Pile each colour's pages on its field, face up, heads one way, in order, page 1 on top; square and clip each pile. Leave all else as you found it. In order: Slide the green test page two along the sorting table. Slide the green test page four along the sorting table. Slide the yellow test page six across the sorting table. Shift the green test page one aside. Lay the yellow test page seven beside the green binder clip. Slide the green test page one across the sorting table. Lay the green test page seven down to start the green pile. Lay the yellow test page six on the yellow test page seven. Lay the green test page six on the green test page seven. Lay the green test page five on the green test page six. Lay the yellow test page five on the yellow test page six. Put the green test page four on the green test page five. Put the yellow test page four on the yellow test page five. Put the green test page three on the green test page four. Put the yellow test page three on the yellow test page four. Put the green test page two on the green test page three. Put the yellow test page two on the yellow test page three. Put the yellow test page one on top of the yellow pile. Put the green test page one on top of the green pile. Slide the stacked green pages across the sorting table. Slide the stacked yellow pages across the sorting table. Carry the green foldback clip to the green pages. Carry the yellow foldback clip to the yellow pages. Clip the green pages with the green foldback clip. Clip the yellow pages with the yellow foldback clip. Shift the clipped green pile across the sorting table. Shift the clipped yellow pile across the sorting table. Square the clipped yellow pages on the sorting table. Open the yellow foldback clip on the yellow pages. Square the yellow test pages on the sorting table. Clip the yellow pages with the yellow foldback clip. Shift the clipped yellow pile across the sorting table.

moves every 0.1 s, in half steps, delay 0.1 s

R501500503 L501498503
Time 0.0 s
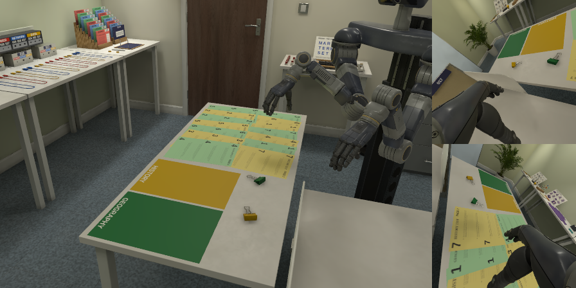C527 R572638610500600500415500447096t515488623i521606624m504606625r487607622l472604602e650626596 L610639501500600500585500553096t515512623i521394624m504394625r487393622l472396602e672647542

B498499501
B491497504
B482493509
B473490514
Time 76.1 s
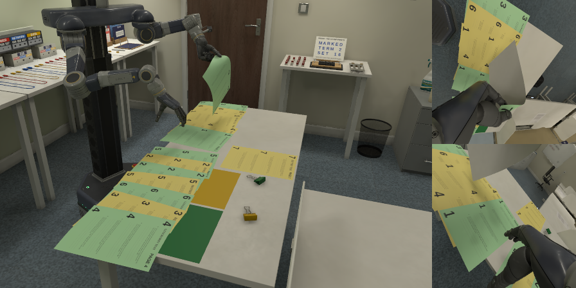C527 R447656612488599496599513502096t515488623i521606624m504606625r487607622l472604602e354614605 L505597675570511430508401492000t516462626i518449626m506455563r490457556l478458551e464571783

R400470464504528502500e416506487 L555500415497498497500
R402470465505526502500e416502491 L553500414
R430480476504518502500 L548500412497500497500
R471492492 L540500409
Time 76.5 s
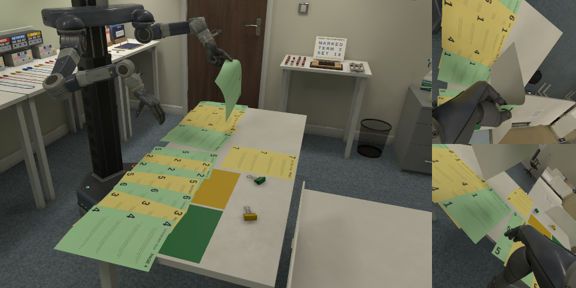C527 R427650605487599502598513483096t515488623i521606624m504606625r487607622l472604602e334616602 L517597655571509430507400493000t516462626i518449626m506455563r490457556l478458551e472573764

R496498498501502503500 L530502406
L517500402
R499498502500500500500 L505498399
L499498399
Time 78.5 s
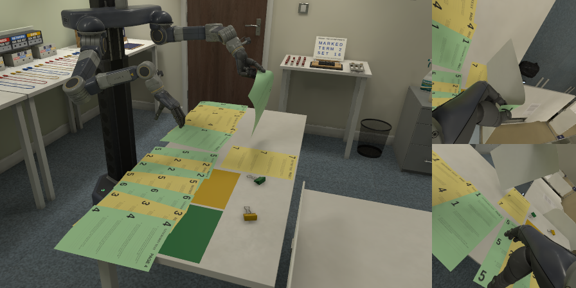C527 R454649597487599503597514481096t515488623i521606624m504606625r487607622l472604602e358616595 L553598614571509430506400494000t516462626i518449626m506455563r490457556l478458551e496574720

B549525501
B545523500
B541521500
B535518501
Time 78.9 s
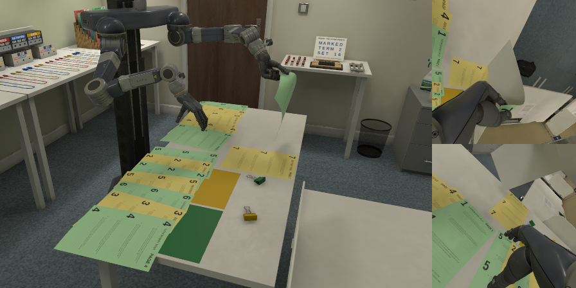C527 R478650592486599503597514482096t515488623i521606624m504606625r487607622l472604602e381616589 L576598609571509430506400494000t516462626i518449626m506455563r490457556l478458551e520574715

B528514501
B519509500
B510505500
hold
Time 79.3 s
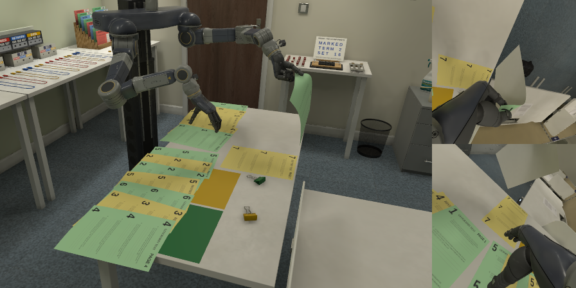C527 R490649589486599503597514482096t515488623i521606624m504606625r487607622l472604602e395616586 L589598607571509431506400494000t516462626i518449626m506455563r490457556l478458551e534574712

hold
hold
hold
hold
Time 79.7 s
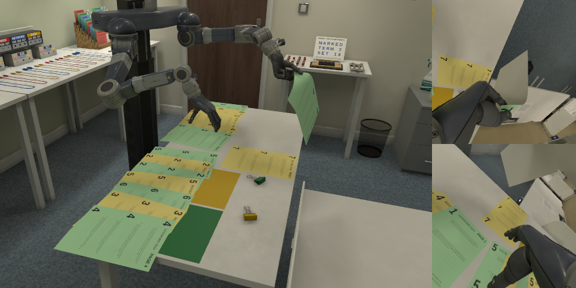C527 R489649589487599502597513482096t515488623i521606624m504606625r487607622l472604602e396616586 L588597607572508431506400494000t516462626i518449626m506455563r490457556l478458551e534574712

hold
hold
hold
hold
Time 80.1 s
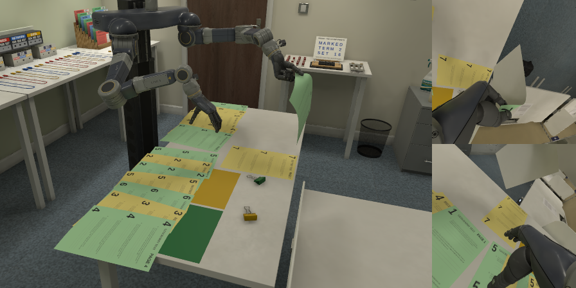C527 R490649589487599503597514482096t515488623i521606624m504606625r487607622l472604602e396616586 L588598607572509431506400494000t516462626i518449626m506455563r490457556l478458551e534574712

hold
L479518519
L458538536500502500500
L450546548
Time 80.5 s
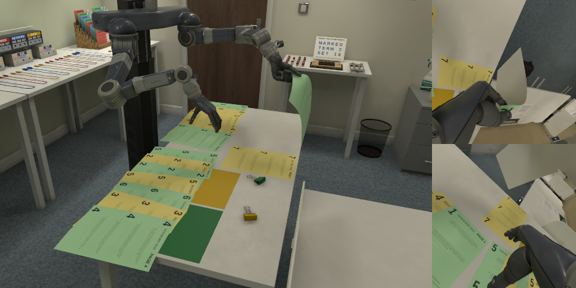C527 R490649589487599503597514482096t515488623i521606624m504606625r487607622l472604602e396616586 L585601609571509430506400494000t516462626i518449626m506455563r490457556l478458551e535575714

L450550550501500503500
L451554552505500504500e508518547
L451558557505500504500e506518546
L452560560504500506500e503516547
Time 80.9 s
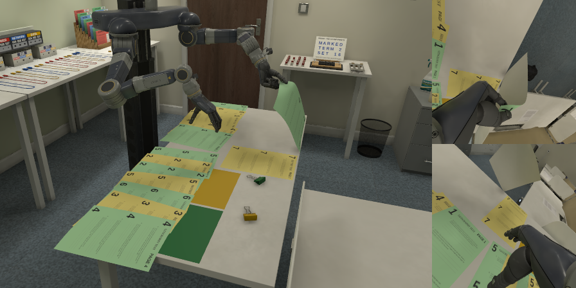C527 R490649589487599503597514482096t515488623i521606624m504606625r487607622l472604602e396616586 L574612620571511430508401492000t516462626i518449626m506455563r490457556l478458551e537579726

L451562561506500507500e502522545
L451558561507500505500e498524543
L449556561507500505500
L449558561506500507500
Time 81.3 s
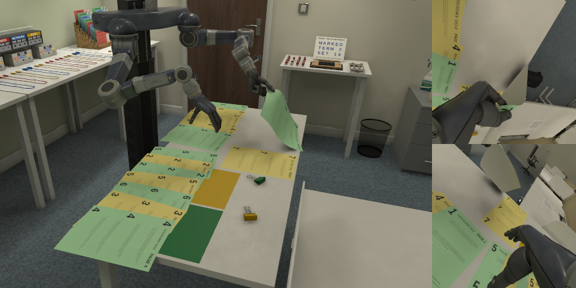C527 R490649589487599503597514482096t515488623i521606624m504606625r487607622l472604602e396617586 L563626634570517431512401488000t516462626i518449626m506455563r490457556l478458551e538583737

R505500504 L453560558506500507500
R535504520500502500500 L456566555506500507500
R570508535500506500500 L459570552506500507500
R584508542500506500500e584484507 L464572547508500508500
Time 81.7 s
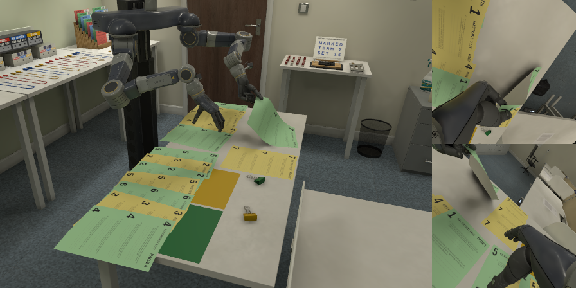C527 R495650592487599503597514481096t515488623i521606624m504606625r487607622l472604602e400617586 L553641646569523432517403484000t516462626i518449626m506455563r490457556l478458551e536590746

R585508544500506500500e585480511 L466574542508500506500
R584508544498506499500 L469572536508500508500
R582510543498506499500 L470570533509500509500
R582508543501506498500 L474566530509500509500
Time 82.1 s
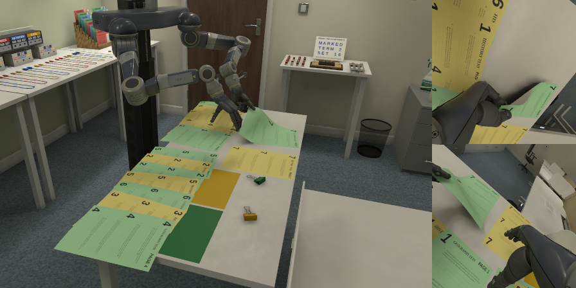C527 R515652601486599503596514476096t515488623i521606624m504606625r487607622l472604602e419613588 L546657655567531433522405478000t516462626i518449626m506455563r490457556l478458551e534597752

R583508541501508498500 L480564526508500508500
R582508543498508499500e580478542 L485554520506500507500
R582508543498506499500e579474548 L488542512
R583508541501506498500e579476559 L489536510502500501500
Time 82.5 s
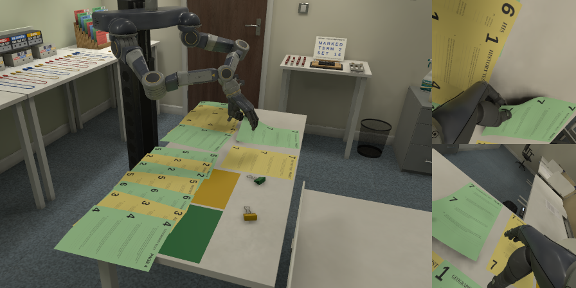C527 R534654611486599504594515471096t515488623i521606624m504606625r487607622l472604602e437609597 L542671660566538435527407474000t516462626i518449626m506455563r490457556l478458551e532603753

R577508538501506498500e572478565 L490534509502500501500
R544504524 L495520507
R512498507
L496498498
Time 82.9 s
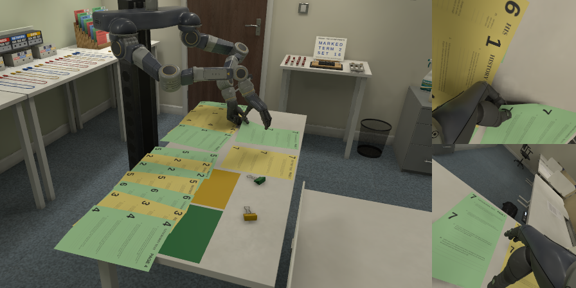C527 R547656618486599505594515468096t515488623i521606624m504606625r487607622l472604602e451605609 L541677662565539435528408473000t516462626i518449626m506455563r490457556l478458551e531607754

R495498498
hold
hold
hold
